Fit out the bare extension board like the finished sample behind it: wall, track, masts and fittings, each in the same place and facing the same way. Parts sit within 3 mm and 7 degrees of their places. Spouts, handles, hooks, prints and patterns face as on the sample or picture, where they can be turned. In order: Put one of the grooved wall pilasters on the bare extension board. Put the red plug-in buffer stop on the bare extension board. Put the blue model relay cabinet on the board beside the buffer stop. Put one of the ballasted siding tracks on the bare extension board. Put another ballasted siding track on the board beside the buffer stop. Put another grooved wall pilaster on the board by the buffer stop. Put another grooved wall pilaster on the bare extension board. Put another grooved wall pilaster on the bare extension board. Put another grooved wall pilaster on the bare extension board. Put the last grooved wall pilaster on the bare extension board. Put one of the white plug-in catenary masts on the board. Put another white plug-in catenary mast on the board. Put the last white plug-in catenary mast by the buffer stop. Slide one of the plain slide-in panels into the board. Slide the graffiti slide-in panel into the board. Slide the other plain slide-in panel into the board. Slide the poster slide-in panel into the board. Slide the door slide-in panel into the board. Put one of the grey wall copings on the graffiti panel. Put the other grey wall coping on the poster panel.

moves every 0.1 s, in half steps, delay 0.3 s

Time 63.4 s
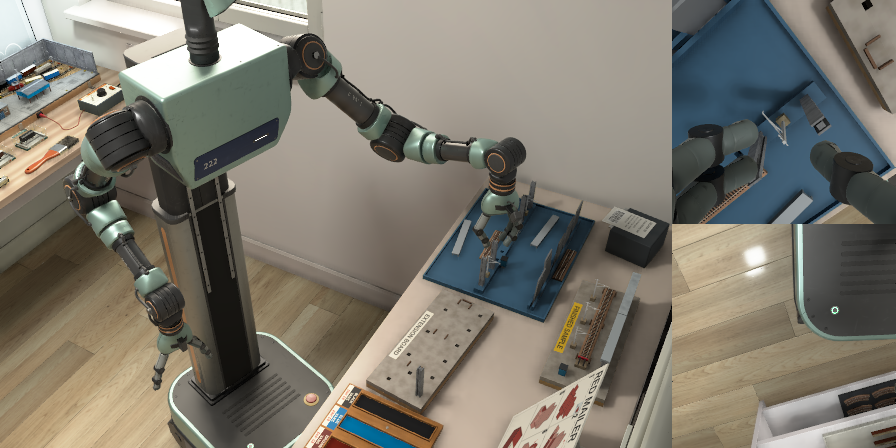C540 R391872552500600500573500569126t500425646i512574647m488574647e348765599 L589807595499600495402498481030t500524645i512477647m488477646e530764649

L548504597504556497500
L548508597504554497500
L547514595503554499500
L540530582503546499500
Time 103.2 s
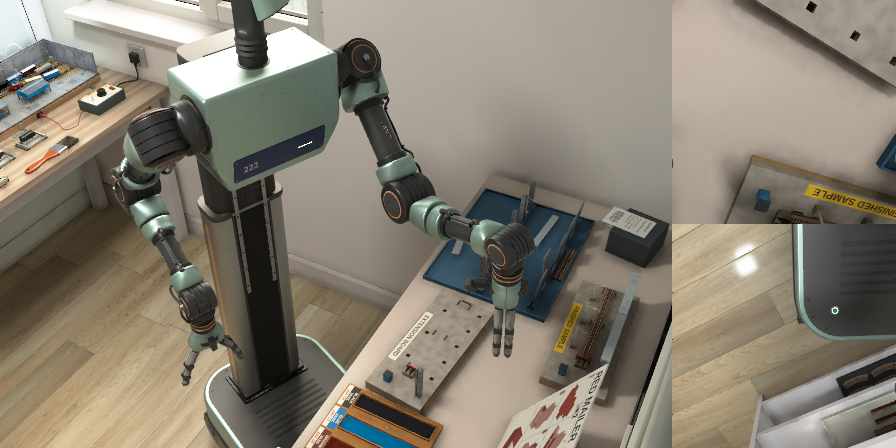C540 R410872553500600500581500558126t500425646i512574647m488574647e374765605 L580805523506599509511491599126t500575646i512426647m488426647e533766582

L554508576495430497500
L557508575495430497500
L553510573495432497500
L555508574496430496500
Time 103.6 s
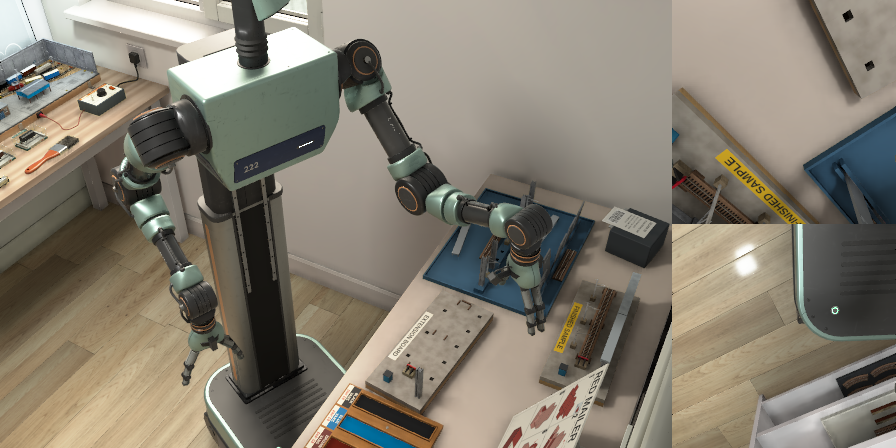C540 R410872553500600500581500558126t500425646i512574647m488574647e374765605 L593808541504600507454496589126t500575646i512426647m488426647e545770599

L555508574496430498500
L553508573496430498500
L552508575496430498500
L552508575496430498500
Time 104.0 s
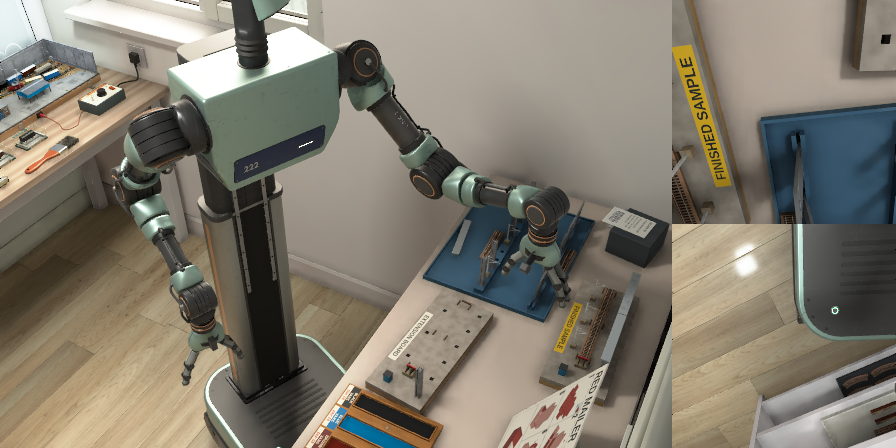C540 R410872553500600500581500558126t500425646i512574647m488574647e374765605 L606810557503600505416500554126t500575646i512426647m488426647e554769614

L553508573496432498500
L555508574496430498500
L553508573496432498500
L553508573496432498500
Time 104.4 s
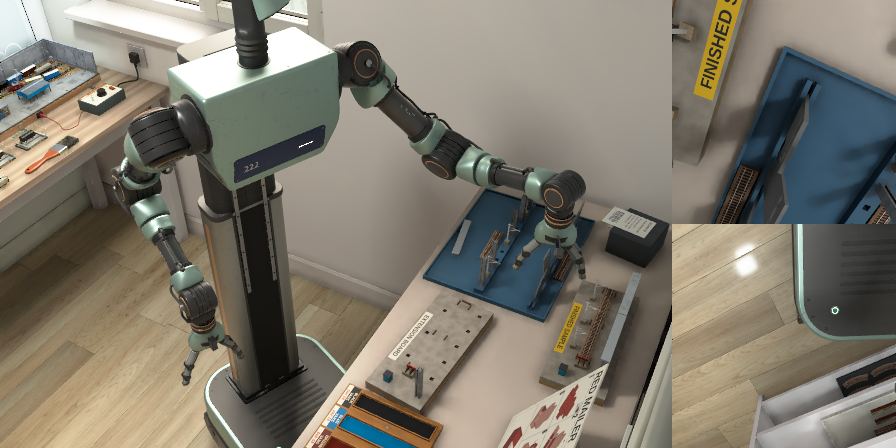C540 R410872553500600500581500558126t500425646i512574647m488574647e374765605 L617812573501600504400501505126t500575646i512426647m488426647e561764627

L551506572496432498500
L548506569498434499500
L545506563498440499500
L534504548498454499500
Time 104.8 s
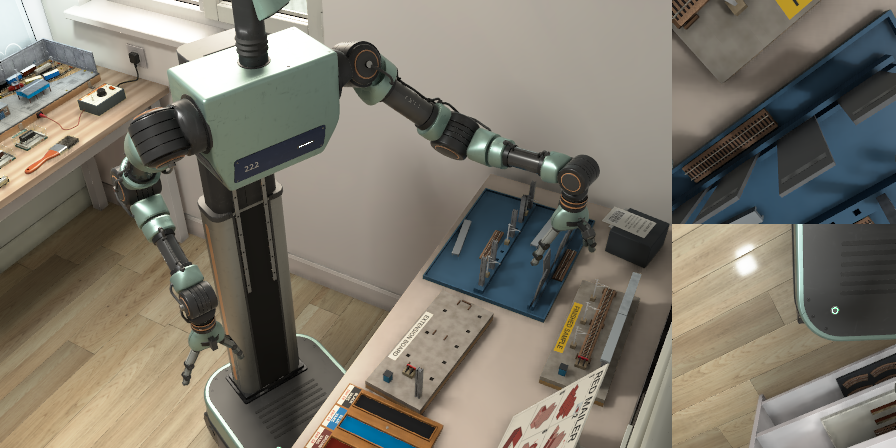C540 R410872553500600500581500558126t500425646i512574647m488574647e374765605 L629815588501600502410501456126t500575646i512426647m488426647e566758636

L523502534498468499500
L510500516500484500500
hold
L497496501501500498500
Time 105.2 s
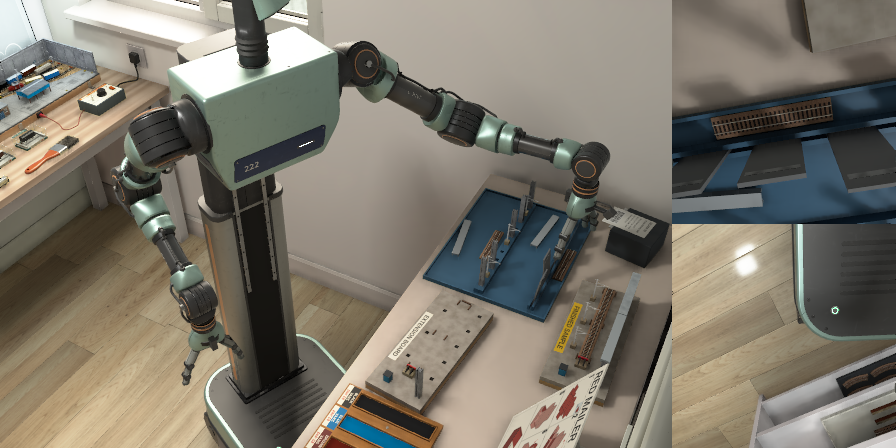C540 R410872553500600500581500558126t500425646i512574647m488574647e374765605 L638816599500600501432501426126t500575646i512426647m488426647e568754638

hold
hold
L497498501500500500500
hold
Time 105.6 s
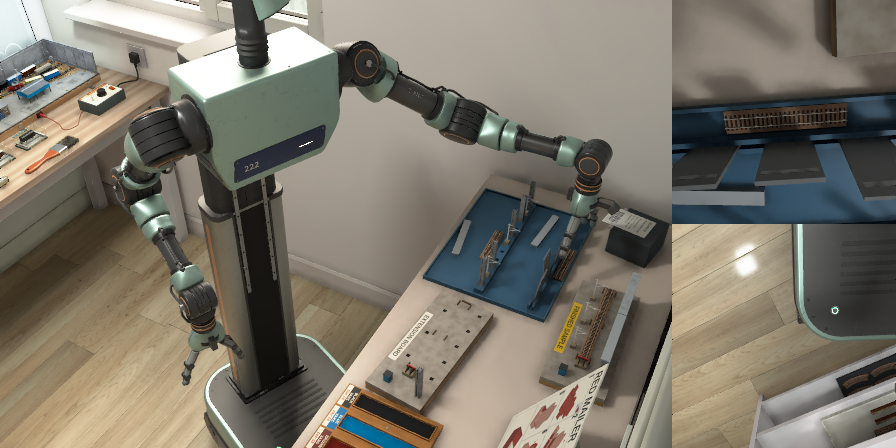C540 R410872553500600500581500558126t500425646i512574647m488574647e374765605 L639817601500600500438500422126t500575646i512426647m488426647e569753638

L498506499
L496520498
L496538498
L496550498500498500500
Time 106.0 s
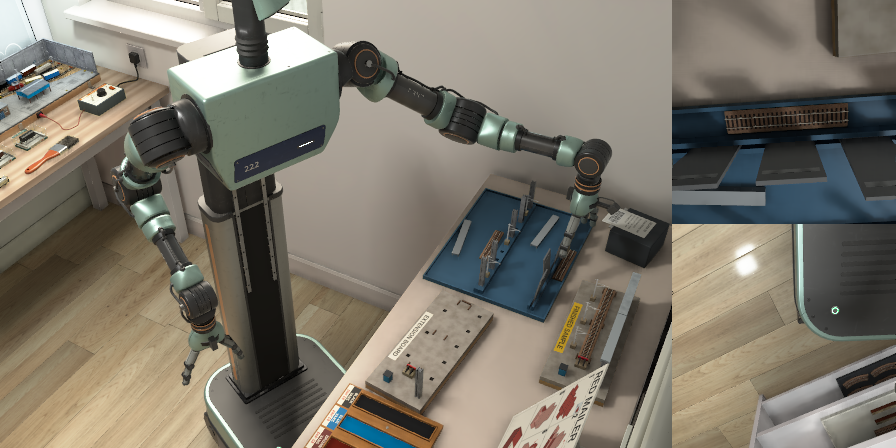C540 R410872553500600500581500558126t500425646i512574647m488574647e374765605 L639817602500600500438501421126t500575646i512426647m488426647e569753639

L497556501
L495554502
L494546504500500500500
L492538503
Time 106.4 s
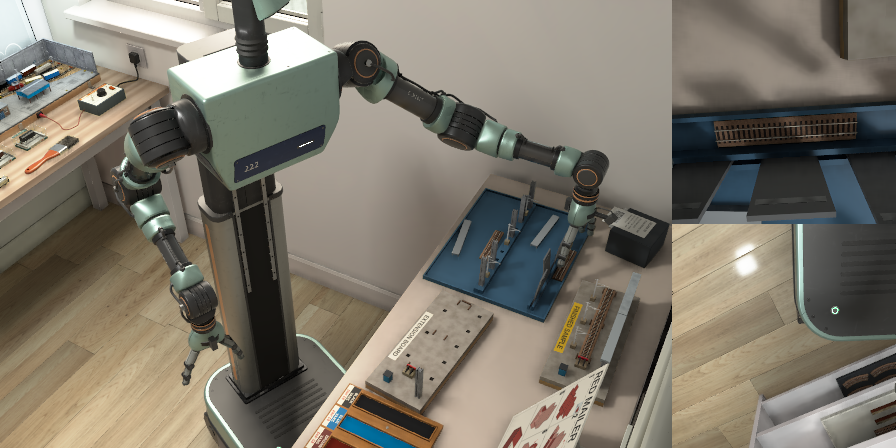C540 R410872553500600500581500558126t500425646i512574647m488574647e374765605 L639828602500600500439500421126t500575646i512426647m488426647e568756634

L494526504
L495518502
L496514500
L497510501
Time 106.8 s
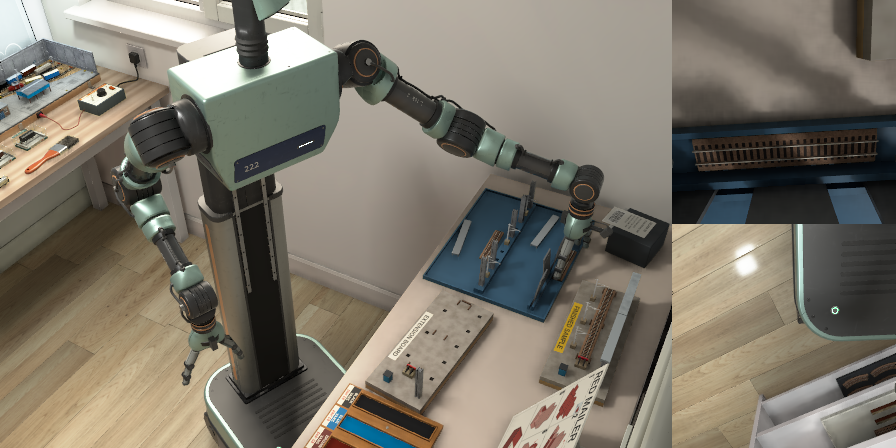C540 R410872553500600500581500558126t500425646i512574647m488574647e374765605 L638837602499600500439500421126t500575646i512426647m488426647e567757630

L498506499
hold
hold
hold
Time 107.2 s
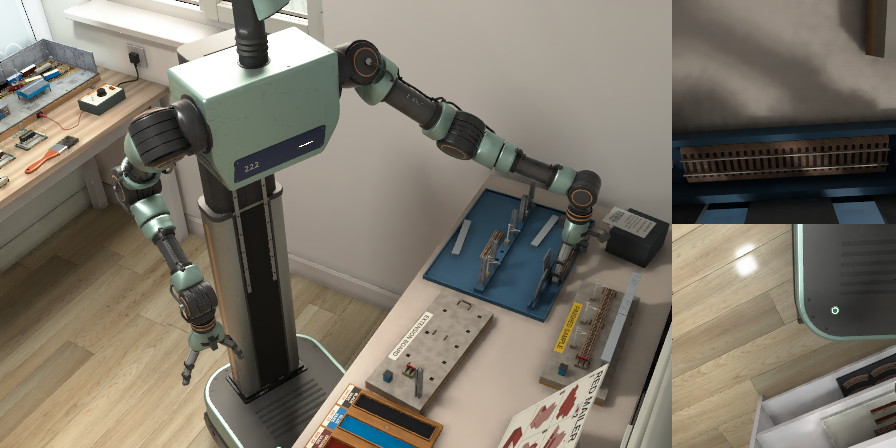C540 R410872553500600500581500558126t500425646i512574647m488574647e374765605 L638840602499600500439500421126t500575646i512426647m488426647e567757628

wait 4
Lt500503499m500498499
hold
Lt500503499
Lt500503499m500498499
Lt500503499
Lt500503499m500498499
Lt500502499
Lt500502499m500499499
hold
Lt500502499
Lt500502499m500501500
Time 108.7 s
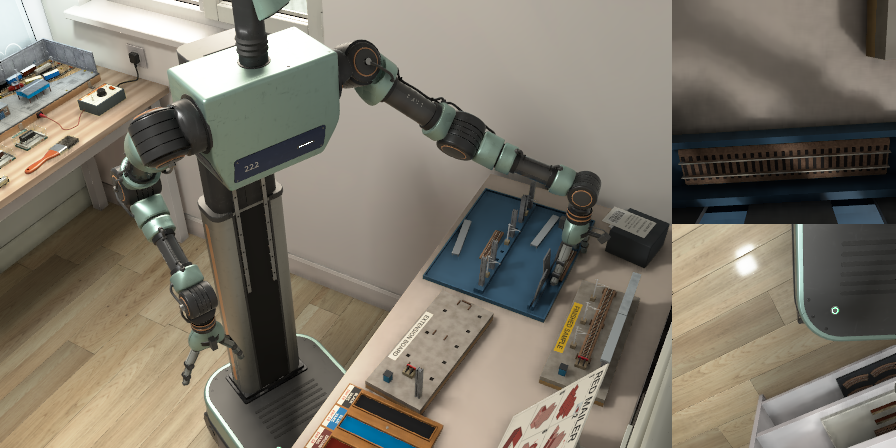C540 R410872553500600500581500558126t500425646i512574647m488574647e374765605 L638840602500600500439500421126t500581643i512426647m488423645e567757628

hold
L496496500t500501499m500502501
L496490500t500501499
L497482501m500502500
L500478500t500502498m500501500
L500476500t500503498m500501500
L501476498m500502500
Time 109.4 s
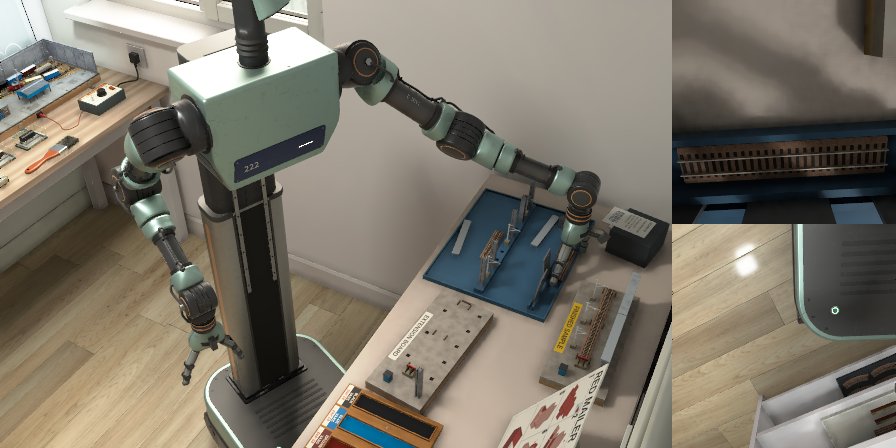C540 R410872553500600500581500558126t500425646i512574647m488574647e374765605 L638839602500600501439500421126t500584642i512426647m488424645e567757629

L502476496
L501484498t500501499
Lt500502499m500503501
Lt500501499
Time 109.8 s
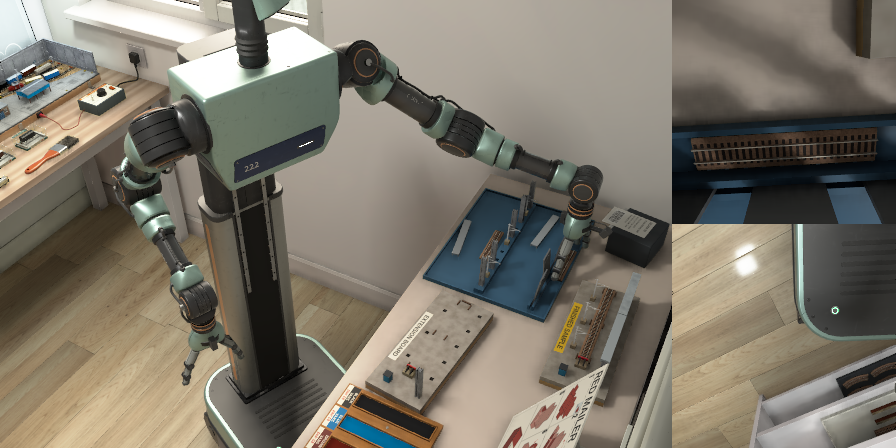C540 R410872553500600500581500558126t500425646i512574647m488574647e374765605 L638835602500600500439500421126t500587640i512426647m488426645e567757631

Lm500503501
L498500499t500486507m500497501
L496510500t500487507
L494520504500498500500m500497500
L495520502
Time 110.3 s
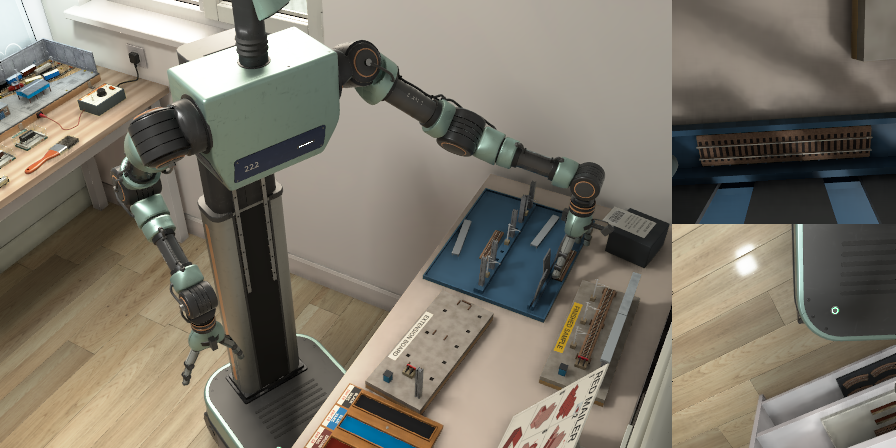C540 R410872553500600500581500558126t500425646i512574647m488574647e374765605 L639833602500600500439500421126t500588638i512426647m488430646e567756631

L496516500
L498512499
L497508501
L497504501
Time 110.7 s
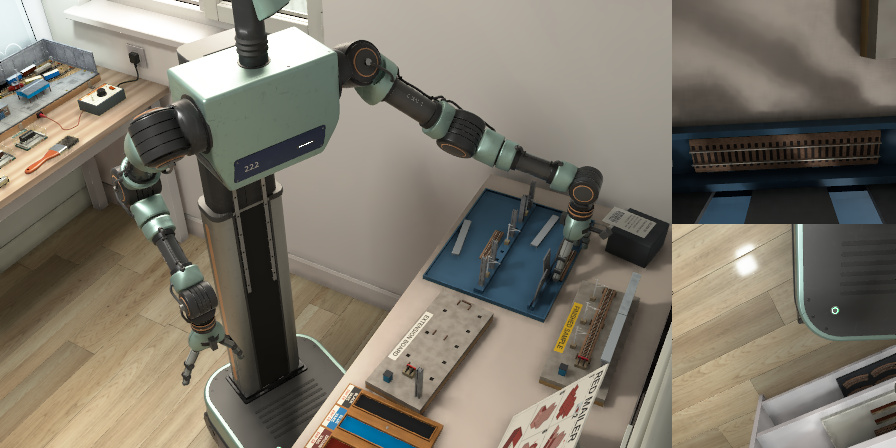C540 R410872553500600500581500558126t500425646i512574647m488574647e374765605 L638837602499600500439500420126t500576645i512426647m488426647e567757629

hold
hold
hold
Lt500495500i500505500m500505500
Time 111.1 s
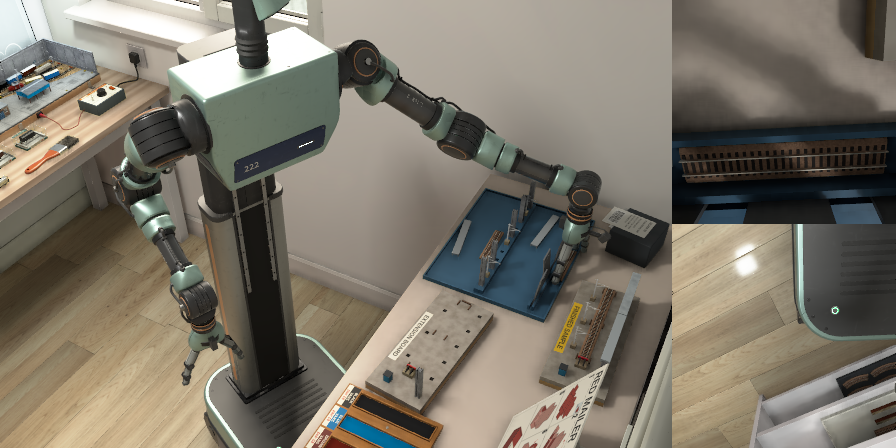C540 R410872553500600500581500558126t500425646i512574647m488574647e374765605 L638839602499600500440500420126t500576645i512426647m488426647e567757628

hold
Lt500495500i500505500m500505500
Lt500496500i500504500m500504500
Lt500496500i500504500m500504500
Lt500498501i500501501m500502501
Lt500495502i500502501m500505502
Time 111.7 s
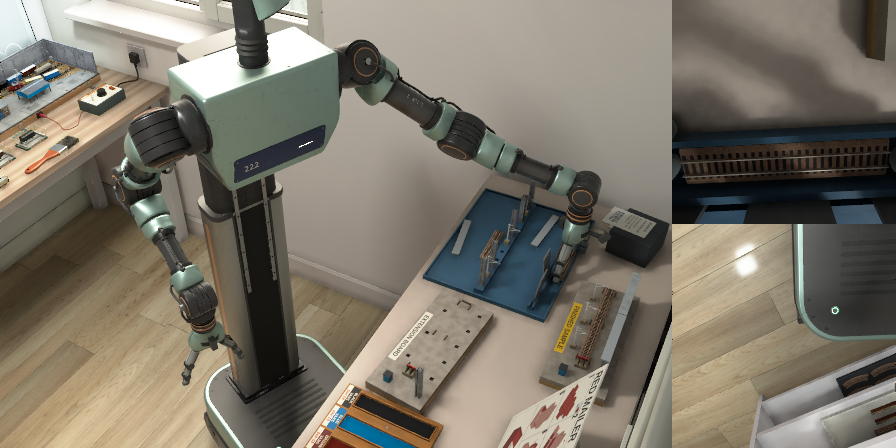C540 R410872553500600500581500558126t500425646i512574647m488574647e374765605 L638839602499600500439500420122t500570645i512432647m488431647e567757628

hold
Lt500494501i500504500m500507501
Lt500495501
Li500502500
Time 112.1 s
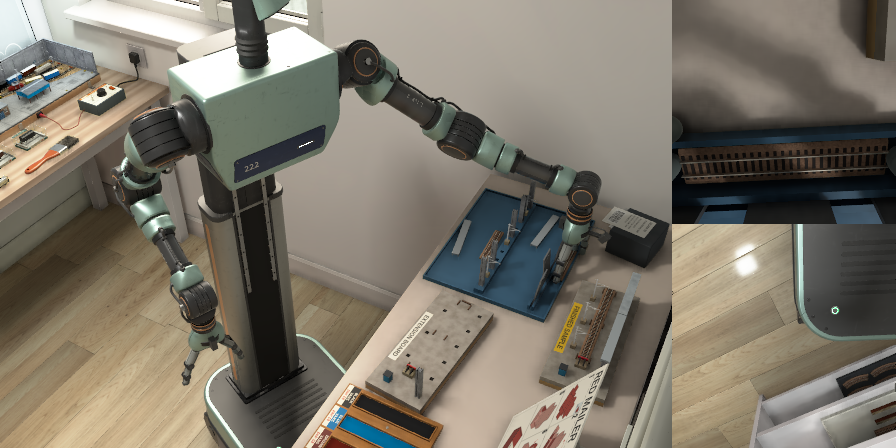C540 R410872553500600500581500558126t500425646i512574647m488574647e374765605 L638839602499600500439500420118t500569646i512435648m488432647e567757628

hold
Lm500507502
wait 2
L498490499
L498482499
L500478500t500494501i500501500m500508502
L500476500
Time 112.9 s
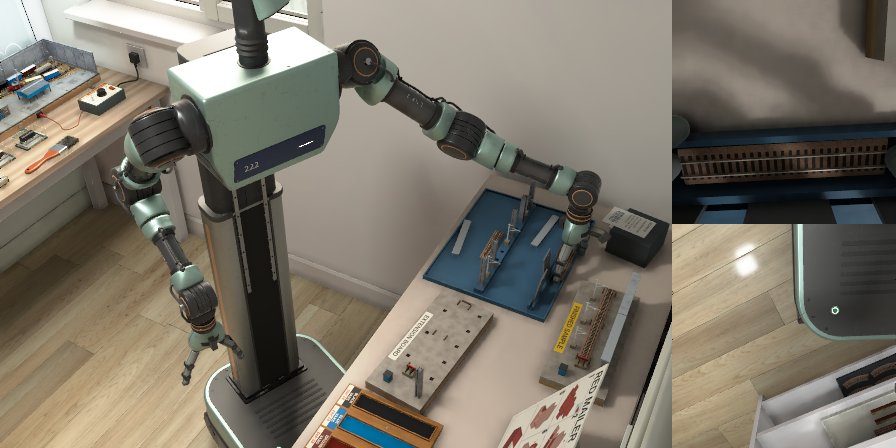C540 R410872553500600500581500558126t500425646i512574647m488574647e374765605 L638839602499600500439500420116t500569646i512438648m488432646e567757628

L501474498
L502478496t500502499i500497499m500498499
L501486498
Li500497499m500496499
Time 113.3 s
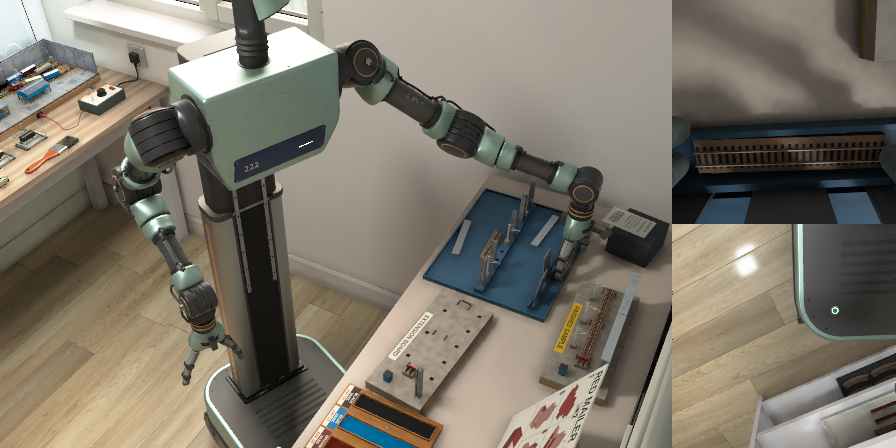C540 R410872553500600500581500558126t500425646i512574647m488574647e374765605 L638836602500600501440500420109t500564647i512438648m488437648e567757630

hold
hold
hold
hold
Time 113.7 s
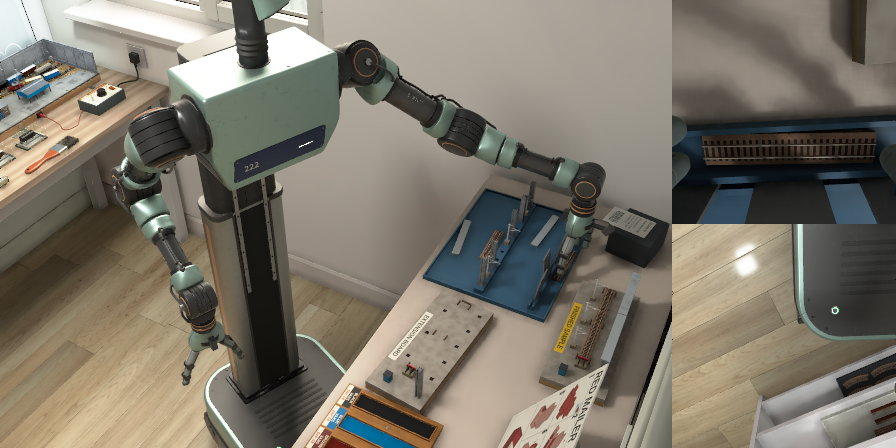C540 R410872553500600500581500558126t500425646i512574647m488574647e374765605 L639833602499600500439500420113t500566646i512436647m488435647e568756631

Li500499500
Lt500509500i500491500m500491500
hold
Li500493500
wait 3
L496502500
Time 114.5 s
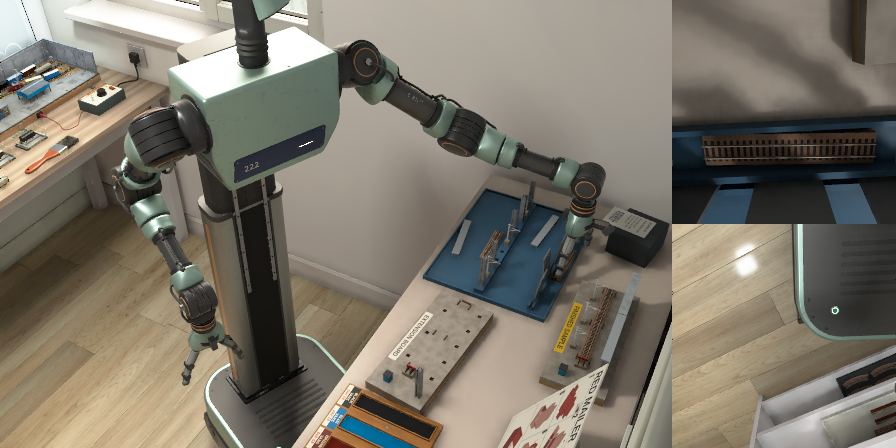C540 R410872553500600500581500558126t500425646i512574647m488574647e374765605 L639833602499600500439500420126t500575646i512426647m488426647e568756631

L491508500500502500500
L488514501500504500500
L490516502499506497500
L493514501
L496510500
